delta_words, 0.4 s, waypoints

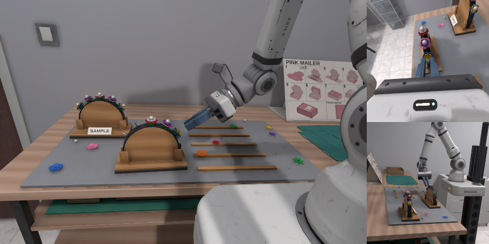R 30 234 508, -80 58 -13, -8 11 99, 11. Base. Camera 367, 2 41 91, 100 -5 0

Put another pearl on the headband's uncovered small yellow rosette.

R left 12 down 9 near 2 close 2
